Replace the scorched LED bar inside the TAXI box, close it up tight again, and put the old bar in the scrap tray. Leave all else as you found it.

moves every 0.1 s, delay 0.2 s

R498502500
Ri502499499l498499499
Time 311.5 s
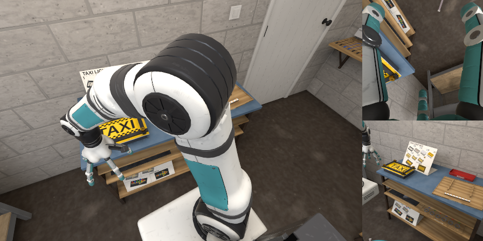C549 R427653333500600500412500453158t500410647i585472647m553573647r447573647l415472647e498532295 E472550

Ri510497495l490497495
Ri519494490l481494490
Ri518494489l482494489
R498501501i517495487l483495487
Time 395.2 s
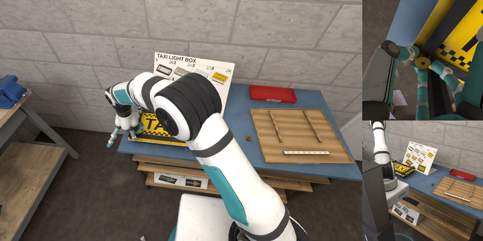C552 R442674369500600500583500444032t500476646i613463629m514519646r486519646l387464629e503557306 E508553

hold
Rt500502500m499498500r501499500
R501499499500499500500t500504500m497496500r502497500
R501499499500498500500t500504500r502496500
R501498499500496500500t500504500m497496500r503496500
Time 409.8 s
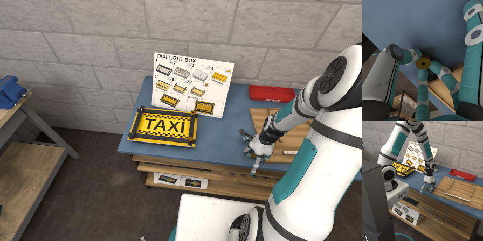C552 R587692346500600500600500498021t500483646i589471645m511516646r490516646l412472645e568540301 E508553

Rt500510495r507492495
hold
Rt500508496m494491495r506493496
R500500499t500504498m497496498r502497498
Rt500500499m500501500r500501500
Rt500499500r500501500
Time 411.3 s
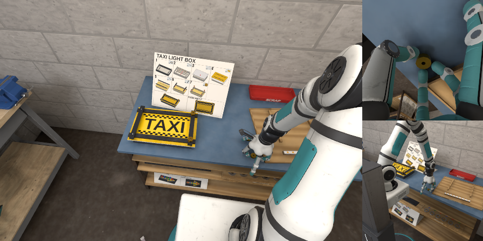C552 R587692346500600500600500498034t500476645i589471645m515521645r486521645l412472645e568540301 E508553

R489475501500506500500t500507497i517495489m497495498r503495498l483494489
R479467503500511500500t500500501i513496490m501501501r499501501l487496490
R469461504500516500500t500498501m500500501r500500501
R462458505500519501500t500501500i502499498m500499500r500499500l498499498
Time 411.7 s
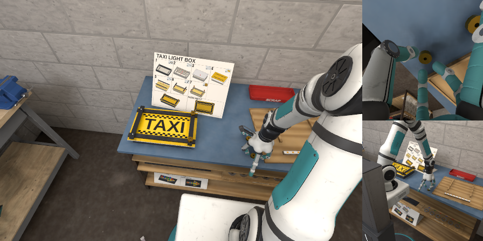C552 R582683347500600500599500490031t500478645i609465632m514520645r486520645l390465632e563535294 E508553

R457463507500519501500t500499501i501500499m500499501r500500501l500500499
R455473507499519501500i501500499
R454485507499517501500t500498501m500500501
R455494507500516501500t500499500
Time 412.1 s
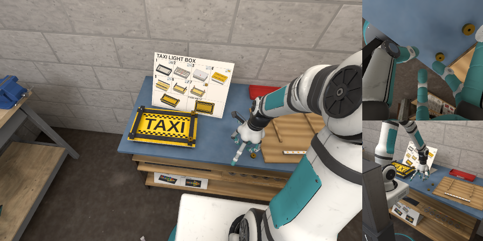C552 R565668350500600500593500463034t500476647i612464630m515520647r485521647l388464630e553530283 E508553

R455498507500515501500l500500501
R456500507500515501500l499499500
R456500506500514501500
R456500506500514501500
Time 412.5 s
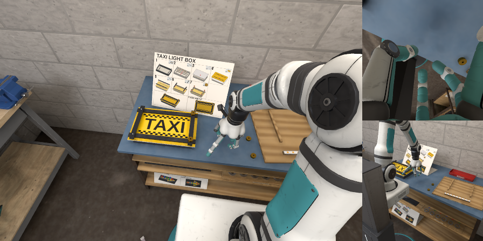C552 R545667354500600500582500442035t500475647i613464629m515520647r485521647l387463629e548530284 E508553

R456500506500514501500
R457500507500515501500
R457499506500514501500
R459499506500514501500
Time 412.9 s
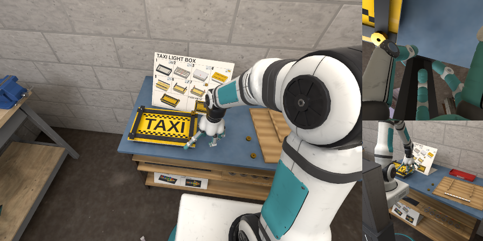C552 R526667357500600499568499426035t500475647i613464629m515520647r485521647l387463629e542531287 E508553

R467499504500511500500
R478500503500507500500
R489499501501504501500
R497499500
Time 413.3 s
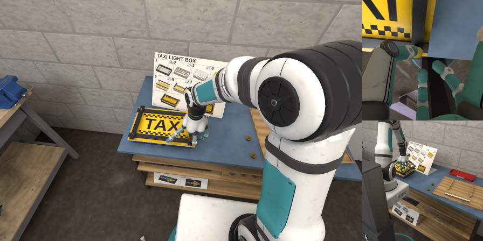C552 R512667359501600499555499416035t500475647i613464629m515520647r485521647l387463629e537533291 E508553

hold
hold
hold
R501505499
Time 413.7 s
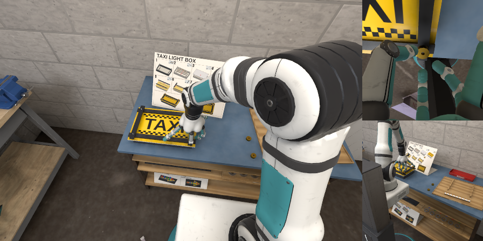C552 R511667360500600500553500416035t500475647i613464629m515520647r485521647l387463629e537533291 E508553

R501511499
R501513499
R501511499
R501508499
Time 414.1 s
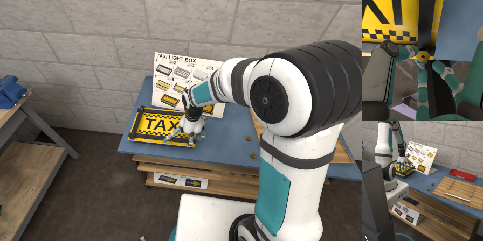C552 R511671360500600500554500416035t500475647i613464629m515520647r485521647l387463629e536535293 E508553

R501506498
R501504498
R501501499
hold
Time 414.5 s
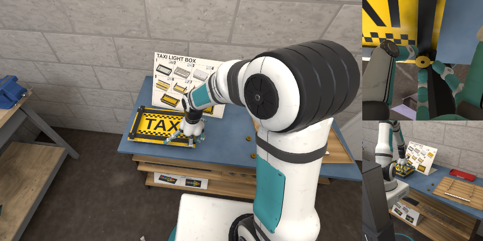C552 R511674359500600500554500416035t500475647i613464629m515520647r485521647l387463629e535536295 E508553

hold
Rt500502500m498498500r501498500
Rt500505500m496496500r503495500
R501499499500499500500t500505500m496495500
Rt500506500m496495500r503495500
R501499499500499500500t500505500m496495500r504495500
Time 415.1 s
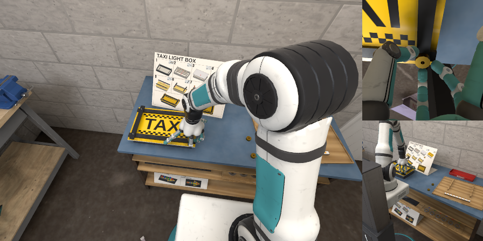C552 R511674360500600500554500416027t500479647i613464629m512517647r487517647l387463629e535536295 E508553

R501499499500499500500t500501499m499499499r504495499
R501500499500497500500t500516490i497501502m491487491r509488491l502501502
R501500500500493500500t500531477i494502505m483476479r517477480l504502504
R501499500500486500500t500540464i494502505m478469469r522470469l507503506
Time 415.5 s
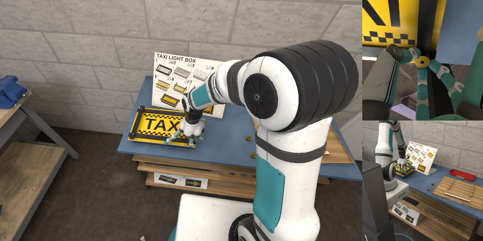C552 R511674360500600499556500417021t500481647i612464630m510515647r489514647l387463629e535536296 E508553

R501498499501478500500t500538466i494502505m479469470r522471471l507502506
R501498499501465500500i494502505m480469471l506502505
R501498499500453500500t500537467i494502504m481468471l506502505
R501498499500447500500i494502504l506502505
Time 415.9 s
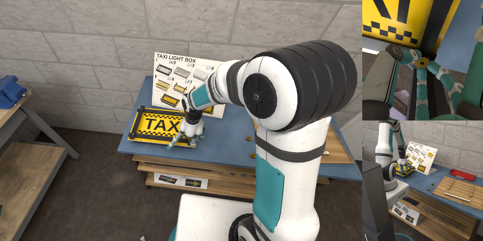C552 R511674360500600500580500440018t500483645i605466636m508515646r489513646l395466636e535536295 E508553

R501498499500445501500i493502504m482468471l504501503
R501498499500445501500i493502504
R501498499500446500500i493502504
R501498499500446500500
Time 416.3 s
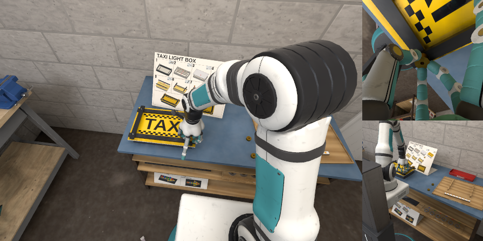C552 R511674360500600500599500516018t500483645i597469641m509514646r489514646l400467640e535536295 E508553

R501498499500446501500i495502503
R501498499500446501500
R501498499500446500500
R501498499500446500500
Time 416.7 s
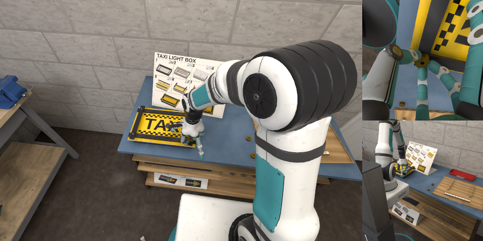C552 R511674360500600500557500582018t500483645i591471644m509514646r490514646l400467640e535536295 E508553

R501498499500446500500
R501498499500446500500
R501498499500446500500
R501498499500446500500
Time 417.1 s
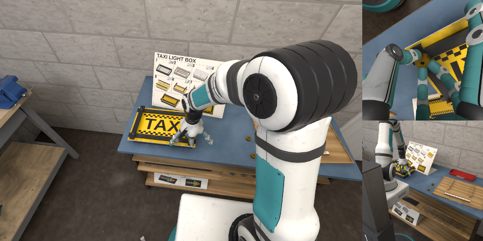C552 R511674360500600500481500598018t500483645i590471645m509514646r490514646l400467640e535536295 E508553

R501498499500446500500
R501498499500446500500
R502498499500446500500
R501498499500446500500
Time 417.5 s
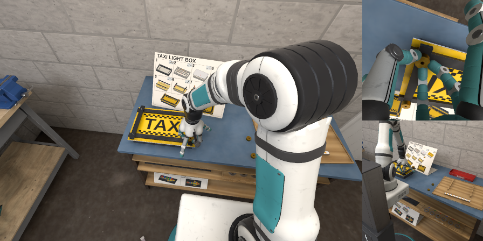C552 R511674360500600500416500555018t500483645i590471645m509514646r490514646l400467640e535536295 E508553

R501498499500446500500
R501498499500445500500
R501498499500445500500
R501498500500446500500
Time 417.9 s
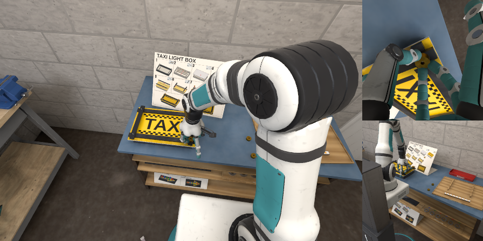C552 R511674360500600500402500478018t500483645i590471645m509514646r490514646l400467640e535536295 E508553

R501498500500446500500
R501498499501446500500
R501498499501446500500
R501498499500446500500
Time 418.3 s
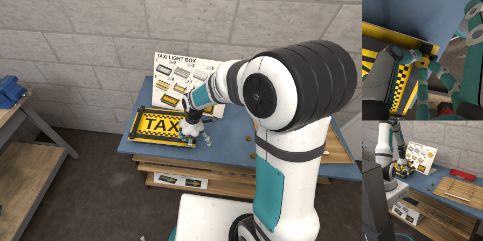C552 R511674360500600500448500415018t500483645i590471645m509514646r490514646l400467640e535536295 E508553

R501498500500449500500t500537468i499500500m482468471r521470470
R501498500500468500500
hold
R501498499501498500500
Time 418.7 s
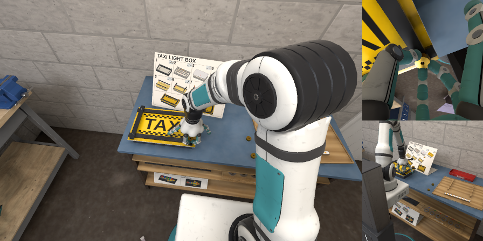C552 R511674360500600499513499401018t500483645i589471645m509514646r490514646l400467640e535536296 E508553

hold
hold
R501498500500501500500t500530478m485475480r517476480
R501498500500502500500t500511494m495490495r506491495
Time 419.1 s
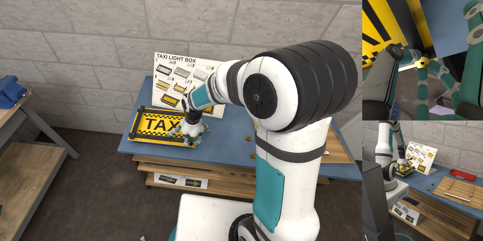C552 R511674360500600500515500401018t500483645i589471645m510514646r490514646l400467640e535536295 E508553

R501499499500504501500t500499500m500499500r500499500
R501499499500508501500m500500499r500500499
R501499500500525500500t500500499m500500499r500500499
R501499500500543499500t500500499m500500499r500500499
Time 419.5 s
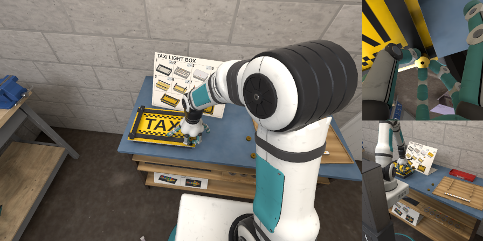C552 R511674360500600499508499400022t500481646i589471645m511515647r489516647l400467640e535536296 E508553

R501499499501552500500t500498499i502500499m501502499r498501499l499500499
R501499499501554500500t500497500m501503499
R501499499500554500500t500498500r498501499
R500500499500553500500t500500501
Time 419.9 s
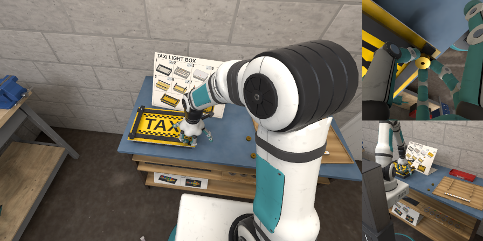C552 R511674360500600500442500419027t500479645i590471644m512517646r487518646l402468641e535536295 E508553

R500499499500553500500t500500501i506497497m501501501r499501501l495498496
R501499498500553500500t500499501i514495492l492497494
R501499498500553500500i513495492r500501501l486495489
R501499499500553500500t500498500i512496492m501500500
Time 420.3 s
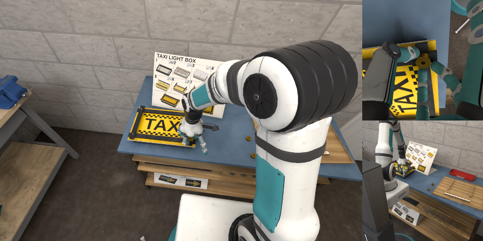C552 R511674360500600500401500484030t500478646i597469641m513519646r486519646l402468641e535536295 E508553

R501499499500554500500i510497493l493498494
R501499499500554500500i507498494l496499496
R501499499500553500500i504499496l496499497
R501499499500553500500i503499497
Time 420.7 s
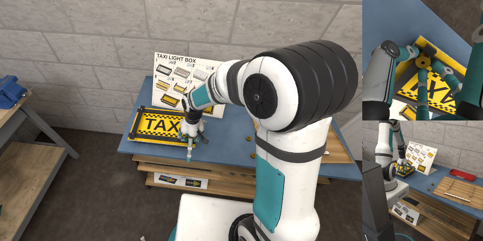C552 R511674360500600500419500559031t500476646i610464632m514519646r486519647l391464633e535536295 E508553

R501499499500553500500i502499498
R501499499500553500500
R501499499500553500500i504499496
R501499499501554500500i504499496
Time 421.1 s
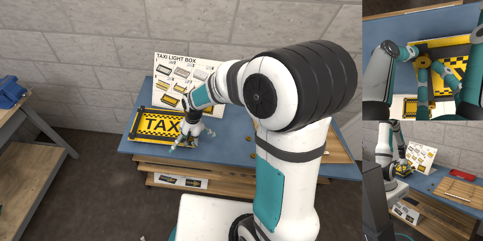C552 R511674360500600500485501599032t500476646i609464632m514519646r486519647l388464630e535536295 E508553

R500499499501554500500l498499498
R500499499500553500500i502499498
R501499499500553501500
R501499499500553500500
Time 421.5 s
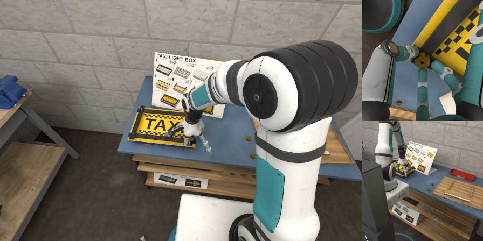C552 R511674360500600500560500580032t500476646i610465632m514519646r486519647l388463630e535536296 E508553

R501499499500553500500i504499496
R501499499500553500500
R501499498501553500500
R501499498501553500500
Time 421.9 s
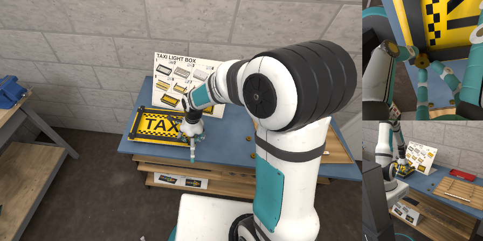C552 R511674360500600499599500514032t500476646i610464632m514519646r486519647l387463629e535536296 E508553

R500499499500553500500
R501499499500554500500
R501499499500553500500
R501499499500539500500
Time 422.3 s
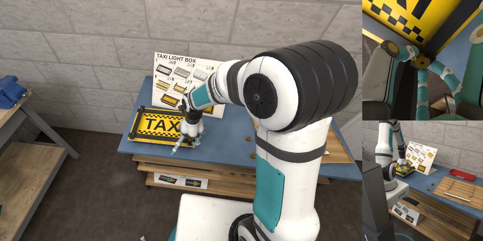C552 R511674360500600500579500439032t500476646i610464632m514519646r486519647l387463629e535536295 E508553

R501499499500518500500
R501499499500505500500
hold
Rt500499500i503499497
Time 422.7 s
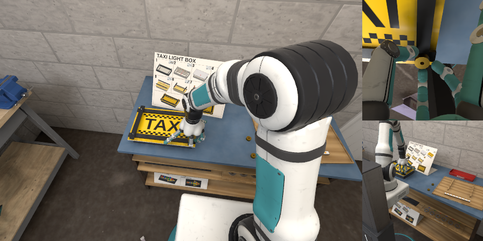C552 R511674360500600500553500415032t500476646i610464632m514519646r486519647l387463629e535536295 E508553

R500499499500499500500t500503500m498498500r502497500
Rt500504500m497497500r503496500
R501499499500498500500m497497500r503496500
R501499499501497500500t500504500m497496500r503496500
R501499499501492500500t500504500m498496500r500500499
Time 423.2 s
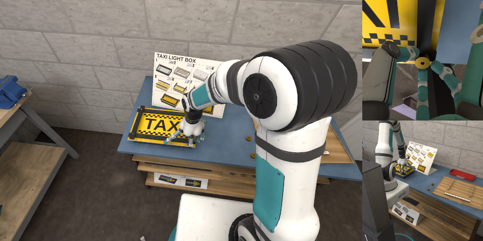C552 R511674360500600499553499415026t500479646i610464632m512517646r488517647l387463629e535536295 E508553

R501499499500486500500t500500499m500499500r502498499
R501500499500474500500t500504497i501499499m497496497r504494497l502501502
R501499499500460500500t500509495i497501502m495492495r507491495l505502505
R501499499500451500500i494502505m496493496r506493496l507503506
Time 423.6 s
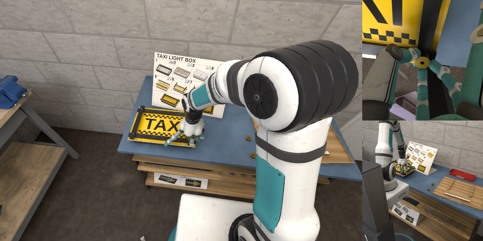C552 R511674360500600500566500425023t500480646i610464631m511516647r488516647l387463629e535536295 E508553

R500499499500448501500t500509495i494502505m495493495r507493495l507502506
R501499499500447501500t500511494i494502505m494492494r508491494l506502505
R501499499500448500500i494502505l506502505
R501498499500448500500i494502504m494492495l506502504
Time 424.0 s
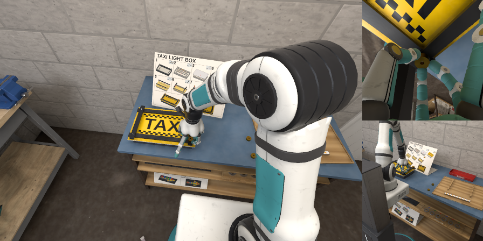C552 R511674360500600500599500487021t500482645i605466636m511515646r489515647l394466635e535536295 E508553

R501498499500448500500i497501502
R501498499500448500500
R501499499500447500500l504501502
R501499499500447501500l505502503
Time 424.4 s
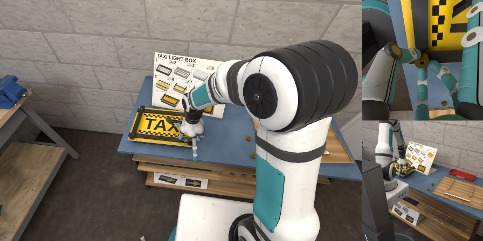C552 R511674360500600500580500560021t500481645i597469642m511515646r489514646l401468640e535536295 E508553

R501498499500448501500l506502503
R501498499500448500500
R501499499500448500500l504501502
R501499499500448500500l504501502
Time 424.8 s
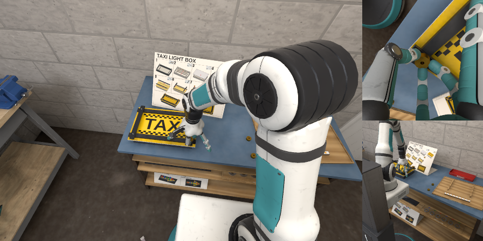C552 R511674360500600500515500599021t500481645i597469642m511515646r489514646l406470643e535536295 E508553

R501498499500448500500
R501498499500447500500
R501499499500447500500
R501499499500448500500
